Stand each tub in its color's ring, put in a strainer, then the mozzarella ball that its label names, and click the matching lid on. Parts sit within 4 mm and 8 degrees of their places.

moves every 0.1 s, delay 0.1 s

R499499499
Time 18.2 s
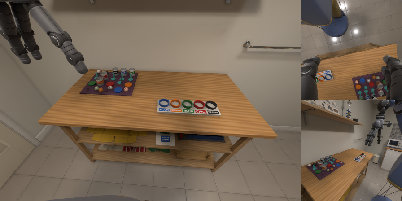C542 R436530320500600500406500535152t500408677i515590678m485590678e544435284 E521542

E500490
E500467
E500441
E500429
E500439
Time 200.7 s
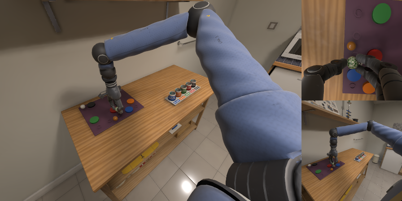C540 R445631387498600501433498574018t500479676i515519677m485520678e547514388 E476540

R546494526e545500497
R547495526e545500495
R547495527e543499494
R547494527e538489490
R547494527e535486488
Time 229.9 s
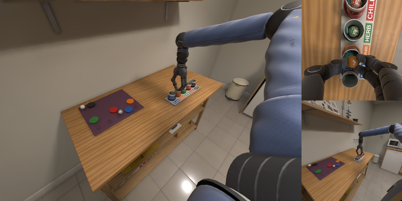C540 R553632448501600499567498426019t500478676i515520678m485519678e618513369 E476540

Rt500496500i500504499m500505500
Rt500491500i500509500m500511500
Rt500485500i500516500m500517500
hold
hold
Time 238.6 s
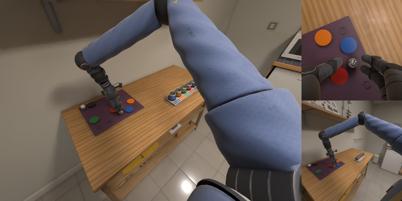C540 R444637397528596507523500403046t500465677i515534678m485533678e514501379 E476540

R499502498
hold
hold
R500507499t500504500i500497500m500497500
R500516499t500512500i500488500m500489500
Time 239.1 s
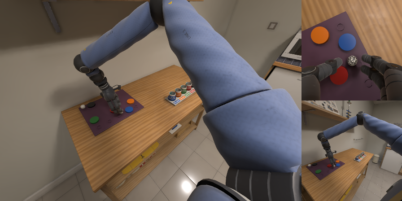C540 R442639396528596506521500402046t500465677i515534678m485534678e512502379 E476540

R501520499t500512500i500488500m500488500
R500517499t500507500i500489500m500489500
R500509499t500505498i500496499m500496499
Rt500503500i500497500m500498500
Rt500504499i500497499m500498499
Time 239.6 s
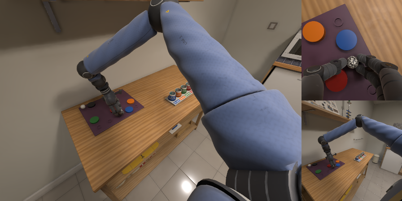C540 R443647396528596506521500402021t500477676i515521678m485521678e511508380 E476540

R500499498t500508498i500493498m500494498
Rt500512496i500490497m500490497
R499499499t500510496m500492498
hold
Rt500508497i500492497m500494498
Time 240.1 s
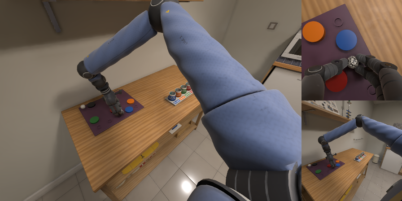C540 R443647396528596506521500402017t500480676i515519678m485519677e511508381 E476540

R500496499500500502500t500507498i500493498m500495499
R501492499499500506500t500506498
R502486500497500511500i500494498
R502482499496500514500t500505498m500496499
R502480499495500516500i500495498m500497499e556498509
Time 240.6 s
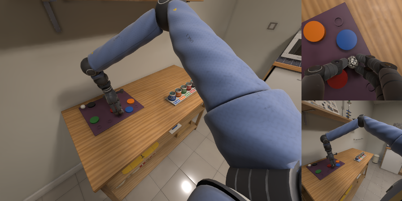C540 R443645397520598504521500402017t500479676i515519678m485519678e520506383 E476540

R501482499496500515500
R500488500497500510500t500505499i500496499
R499495499
hold
Rm500498499
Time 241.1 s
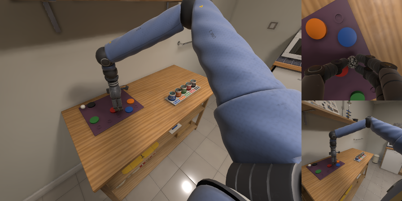C540 R442638397500600498521498402018t500479677i515520678m485519678e539505385 E476540

Rt500504499
Rt500503499i500497499
R501499499m500499500
R501499499
hold
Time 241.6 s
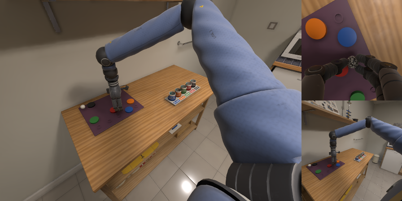C540 R443638397500600498521498402018t500479677i515520678m485520678e540506385 E476540

Rt500503499
hold
Rt500502499
R503494500
R508488503
R519484510500498500500t500503498
R532484517500497500500t500504498
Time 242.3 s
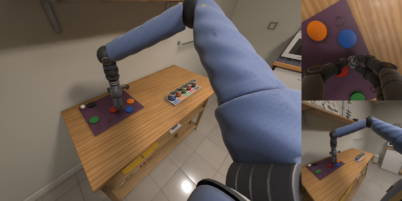C540 R445635398500600498521498402019t500478677i515520678m485520678e545503385 E476540

R542487523500496500500e536493497
R545491525500495500500t500506499i500495499m500496499e537497497
R547494526500495499500t500506498i500494498e542513502
R547495527500496499500
R547496527500496499500
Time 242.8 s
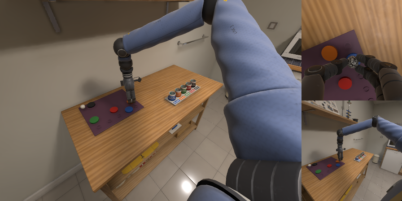C540 R465631410500600498529498404018t500479676i515520678m485519678e562503384 E476540

R547495526500495499500
R546494525500495499500t500505499i500495499e533501494
R548494526500495500500m500497499e532499492
R548494527501496500500
R548495527501496499500t500504498i500496498
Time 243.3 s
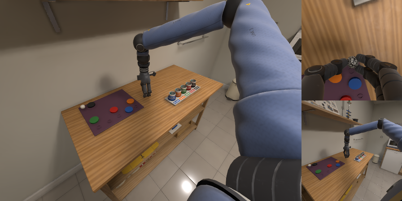C540 R490629424500600498537498407017t500479676i515519678m485519678e581504381 E476540

R547494527500495499500t500504499i500497499m500498500
R547495526500495499500t500503499m500499500e522501493
R546494526501496499500e524508495
R546493526501496499500e527516496
R548495526500495499500t500503499i500497499e524515496
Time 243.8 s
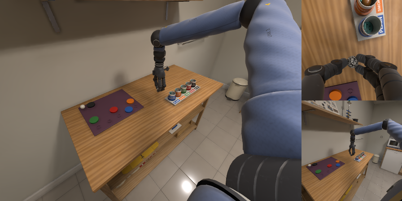C540 R515627439500600498544498410018t500479677i515520678m485519678e596505377 E476540

R547495526500495500500e517507495
R546494526500495499500t500502499e512502495
R546494525501496499500i500498499e511503496
R546494526501496499500i500497499e509503497
R548495526501495499500t500503499e506504499
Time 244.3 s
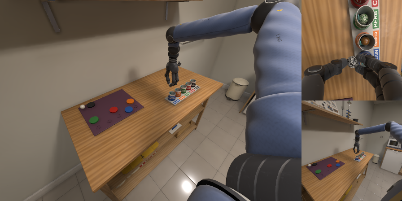C540 R542625455500600498553498415018t500478676i515520678m485519678e607509373 E476540

R547494526500495499500t500504499m500498499e503505500
R547494526500496499500i500496499e500504501
R546493527501496499500e498506503
R545493526501495500500e500514505
R547495526501495499500e497517508
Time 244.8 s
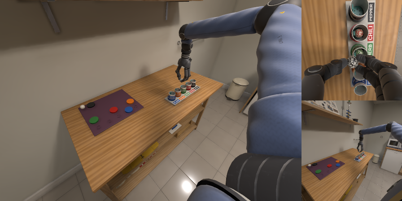C540 R567622470501600498560498420018t500479677i515520678m485519678e609511373 E476540

R548497526500495499500e489514510
R544498525501496499500e485511511
R539501522501496499500e483513512
R530504516501497499500
R519508510501498499500
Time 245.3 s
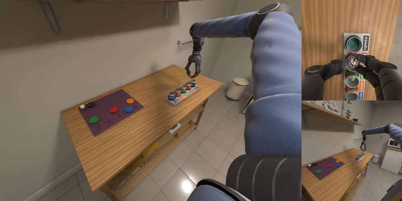C540 R589622482501600498566498424018t500479677i515519678m485519678e606515376 E476540

R508508504
R502503500
Re496510505
hold
hold
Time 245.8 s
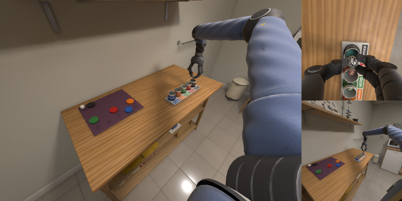C540 R594626485501600499567498426018t500479677i515519678m485519678e604518377 E476540

hold
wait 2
R498497498
hold
R499498498
hold
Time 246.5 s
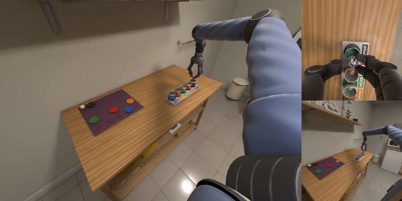C540 R594626485501600499567498426018t500479677i515519678m485519678e604519377 E476540

hold
R501504498
R502509498
R502509498
R501504498
R500502498
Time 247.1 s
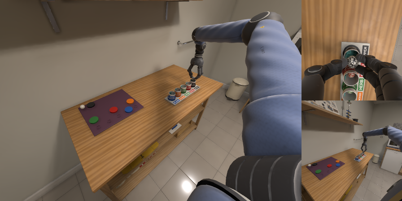C540 R595629485501600499567498426018t500479677i515519678m485519678e605521378 E476540

R499502498
R499503498
R499503498
hold
R500499498
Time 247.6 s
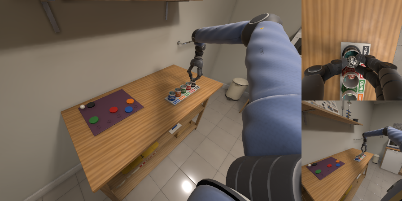C540 R595632485502600499567498426018t500479677i515519678m485519678e605522378 E476540

hold
hold
Rt500503499i500498499m500499500
Rt500501500i500499500
Rt500499500i500501500m500501500
Rt500498500i500502500m500502500
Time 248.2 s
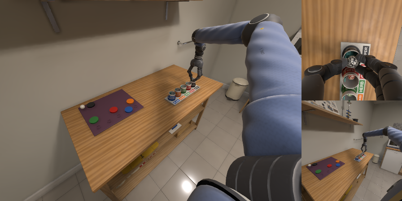C540 R595632485501600499567498426019t500478677i515520678m485520678e605522378 E476540

R499497498t500496500i500503500m500504500
Rt500496500i500504500m500505500
Rt500489500i500512500m500512500
Rt500485500i500516500m500515500
Rt500488500
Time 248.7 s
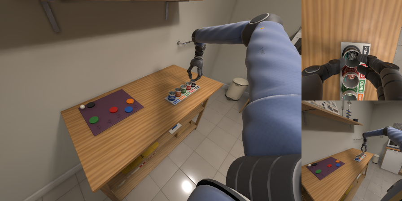C540 R595632485501600499567498426037t500469677i515529678m485529678e605522378 E476540

Rm500507500
hold
hold
hold
R499493498
R499488498
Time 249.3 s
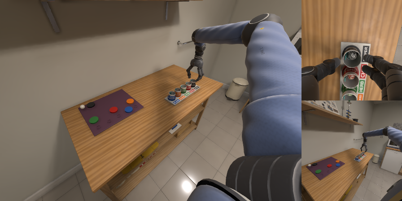C540 R595632485501600499567498426056t500460677i515539678m485538678e605522378 E476540

R499489498
R500495498
hold
hold
R493491496500502500500t500504500i500495500m500496500
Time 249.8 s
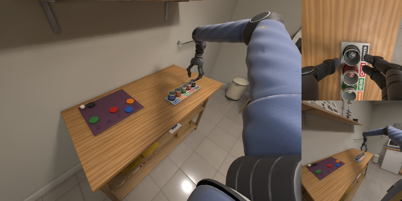C540 R595629485501600499567498426056t500460677i515539678m485538678e605521378 E476540

R484485492500506500500t500505499i500496499m500497499
R469485488501512499500t500504500i500497500m500497500
R458491484501517498500t500505499i500496499m500496499
R450496482501520498500t500510498i500492499m500492499
R447499482501520499500t500499500i500499500m500500501e491500504
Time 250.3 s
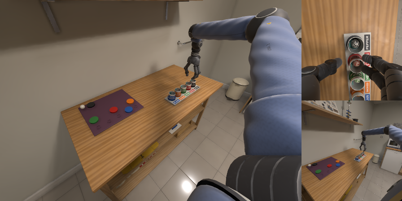C540 R583624481503600499554498416047t500465676i515534678m485534678e606518376 E476540

R445500481501521499500i500502501m500502501
R445500480501521499500
R446500480500521498500
R447501481500521498500i500501500
R445501481500522499500e474504512
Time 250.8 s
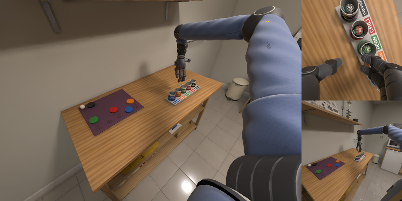C540 R556625472506600500519499402046t500465676i515533678m485534678e602517378 E476540

R447501481500521499500e470496510
R447500481500521498500e464492510
R446500481500521498500e463495510
R445501481500521499500e461493509
R447501482500521499500e461496509
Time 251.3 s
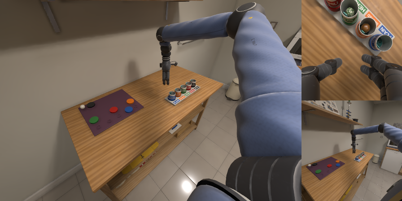C540 R527626462509600497480499402047t500464676i515534678m485534678e587514383 E476540

R447500481499521499500e461500509
R447501480499521499500e457498508
R446500481499521498500e456500507
R445499481499521498500e457503506
R447501482499521499500e457501504
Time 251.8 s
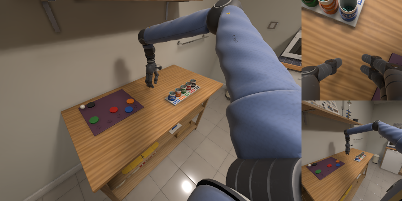C540 R500628453510599492445499417047t500464676i515534678m485534678e566511386 E476540

R447501482499522499500e458503503
R447500481499521499500e459508504
R446501480499521499500e458504501
R446501481499521500500e460504500
R447500481499521500500e461509501
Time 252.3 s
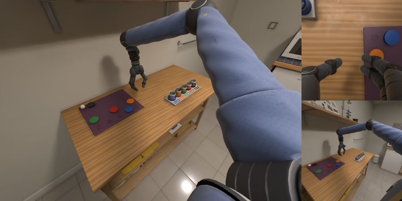C540 R472629444509599487417500444047t500464676i515534678m485534678e545511387 E476540

R448501482498521500500e461509499
R447502481498522500500e461511499
R447501481499521500500e465515500
R448501481499521500500e467517500
R447501481498521500500e465512496
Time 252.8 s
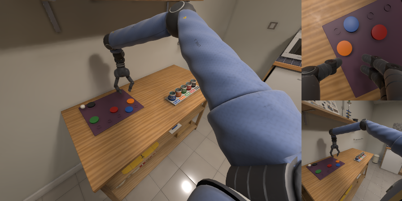C540 R444630434504598481402500480047t500464676i515534678m485534678e527514386 E476540

R447501481498521500500e466512495
R447500481499521501500e469516497
R447501480499521501500e472521498
R448502481498521501500e473522497
R448502481498521501500e471512493
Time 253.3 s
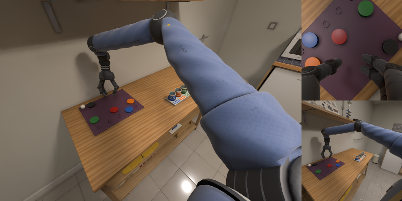C540 R416631425496597478402500518047t500464676i515534678m485534678e510520385 E476540

R447502481499522501500e472513493
R447500480499521501500e471517493
R447502480499521502500e472522494
R449504481499521502500
R452506482499520502500
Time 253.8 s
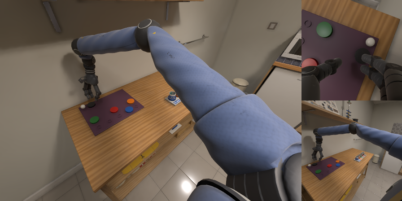C540 R386633415486597478418501557047t500464676i515534678m485534678e493529380 E476540

R459509484499517502500
R472512489500512502500
R485512494500506501500
R494507497500503501500
hold
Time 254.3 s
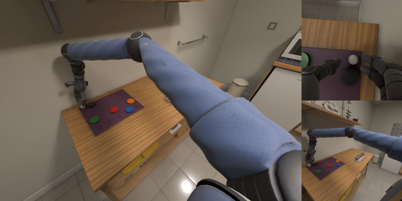C540 R371638410480596480432501574047t500464676i515534678m485534678e487537379 E476540

R501499499
hold
hold
hold
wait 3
R500508499t500508500i500491500m500491500
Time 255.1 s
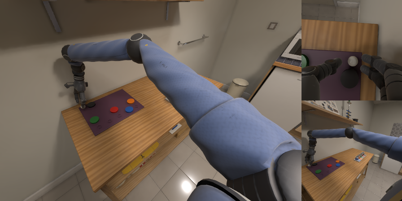C540 R370639409479596481433500574047t500464676i515534678m485534678e488538379 E476540

R499517500t500512500i500488500m500488500
R499521499t500512500i500487500m500488500
R499517499t500502499i500498499m500498499e494509498
R501509499t500508498i500493498m500493498e495506498
Rt500502500i500498500m500498500
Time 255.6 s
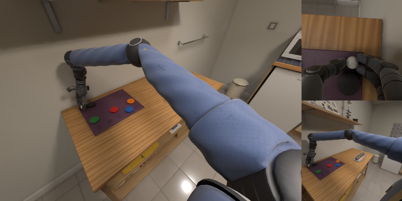C540 R370647409479596480433500574024t500475676i515523678m485522677e487542379 E476540

Rt500508498i500493499m500494499
Rt500511496i500491497m500491497
hold
Rt500509497m500492498
R499499498i500493498m500493498
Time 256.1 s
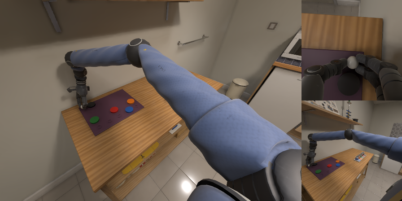C540 R370648410479596481433500574018t500479675i515519677m485519677e487543379 E476540

R499499498501500500500t500508497m500494498
R499496498502500498500t500508498i500494499
R500492498504500496500t500507498
R499487497508500492500i500494498
R499483497511500489500i500495498m500495499
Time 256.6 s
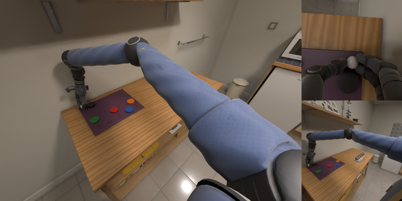C540 R370646410482597485433500574018t500479676i515519678m485519677e485541378 E476540

R497480496512500488500t500506498
R497480497511500489500t500507498i500494498e462477471
R499487498507500493500t500508497i500493498m500494498e471484478
R500494499t500507498i500494498m500495498e484494488
R501499499501500499500t500506499i500495499m500496499e493504496
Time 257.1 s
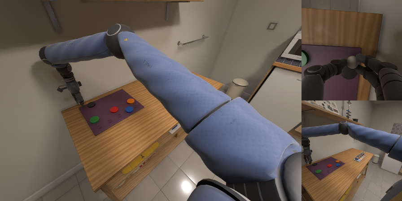C540 R370638410498600501433498574018t500479676i515519678m485519678e472529368 E476540

Rt500505499i500496499
R500499498m500497499
R501498499t500504498i500496499
R507492499i500497499m500497499
R515485501t500503499m500498499
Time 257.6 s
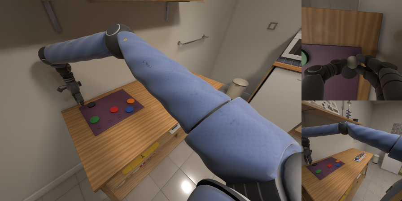C540 R371637410499600501433498574019t500478676i515520678m485520678e472528368 E476540

R530483504
R543486506t500504499m500497499
R551490507t500505498e548487523
R553493508t500506498i500496499m500496499e549489521
R554493508i500495498e549491519
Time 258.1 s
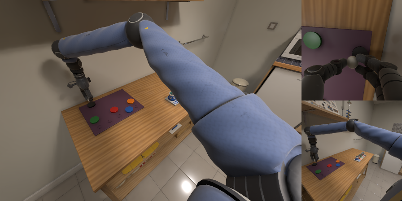C540 R392631413498600502433497574019t500478676i515520678m485520678e495519379 E476540

R554495507t500506498m500495499e549494517
R554495507t500507498i500494498e549495515
R553495507e547496512
R553495508e547496510
R554495507t500505498i500496499m500496499e547496508
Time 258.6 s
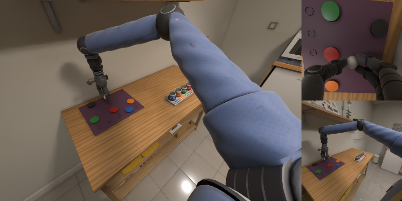C540 R418629417498600502433497574018t500479676i515519678m485519678e518516385 E476540

R554494507t500503499i500497499m500497499
R554495507
R553495507m500498499e545499503
R553495507e544496500
R554494508i500497499
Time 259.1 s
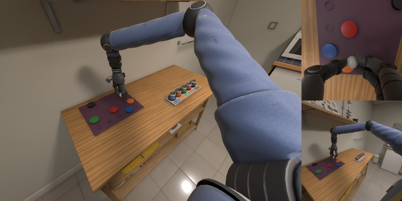C540 R446628421498600502433498574019t500478676i515520678m485520678e545513388 E476540

R553494507
R554495507t500504499m500497499e544500496
R553495507e543499494
R553494507500500499500e543501493
R554495507e543503492
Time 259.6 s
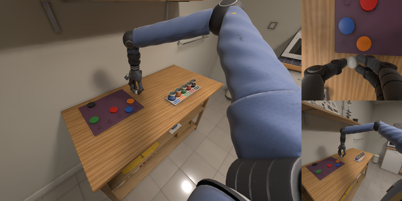C540 R474626426498600501433498574019t500478677i515520678m485520678e571511386 E476540

R554494508e542502490
R554494508e541503489
R553494507e540503488
R553495506e539504487
R554495507e539505486
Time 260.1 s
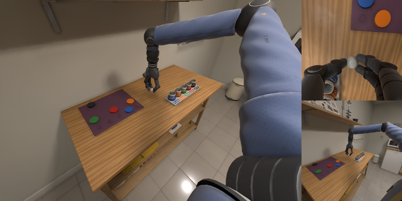C540 R503624430498600502433498574019t500478677i515520678m485520678e594512380 E476540

R554495507e538506485
R553495507e535507485
R553497507e533509485
R549500506e530509486
R543504505e525510488
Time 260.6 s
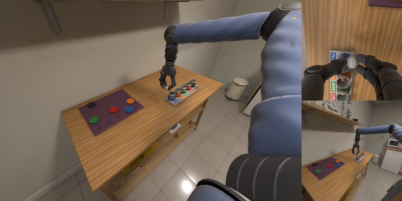C540 R531622435498600501433498574019t500478677i515520678m485520678e615514371 E476540

R529507504500500499500
R516509501
R505506500
hold
hold
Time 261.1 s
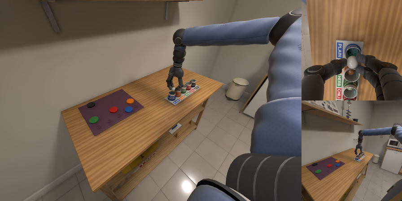C540 R542626437499600501433498574019t500478677i515520678m485520678e623518367 E476540

hold
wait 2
R499497499
Rm500498499
hold
hold
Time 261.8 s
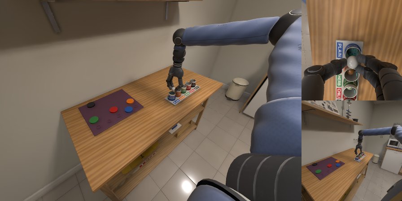C540 R542626437499600501433498574019t500478677i515520678m485520678e623518367 E476540

R498505497
R497510496
R498509497
R499505498
R499504498
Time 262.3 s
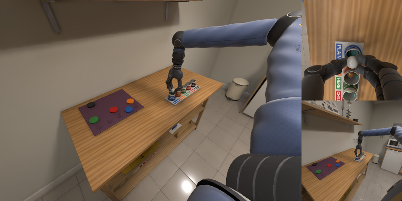C540 R541630436499600501433498574019t500478677i515520678m485520678e623520367 E476540

R499505498
R500503498
R500500499
hold
hold
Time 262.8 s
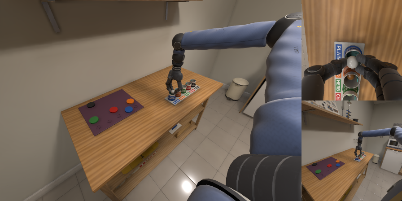C540 R541632436499600501433498574019t500478677i515520678m485520678e623521368 E476540

Ri500498500
Rt500501500i500499500m500499500
Rt500499500i500501500m500501500
Rt500498500i500502500m500502500
Rt500496500i500503500m500504500
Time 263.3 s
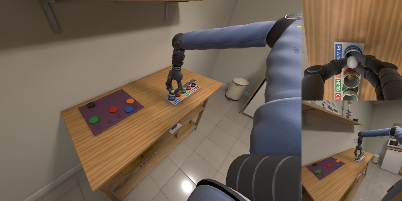C540 R541632436499600501433498574021t500477677i515521678m485521678e623521368 E476540

Rt500496500i500504500m500505500
Rt500489500i500512500m500512500
Rt500486500i500515500m500515500
hold
hold
